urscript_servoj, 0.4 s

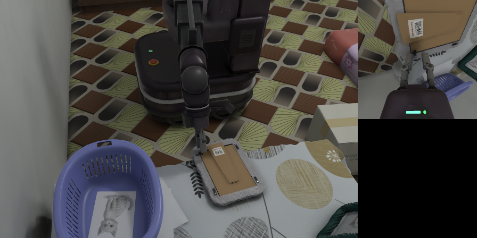R joints -80 112 112 7 -68 -108, 171 766 47, -4 38 -92, -10 92 38, 20. Torso joints 147. Camera 366 1378 773, -15 -70 -70, -98 21 0
servoj([-1.3878, 0.112, 0.112, 0.1150, -1.1928, -1.8822])
rq_move(183)
set_torso([0.147])

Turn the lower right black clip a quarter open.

servoj([-1.4073, 0.138, 0.138, 0.0291, -1.4577, -1.8355])
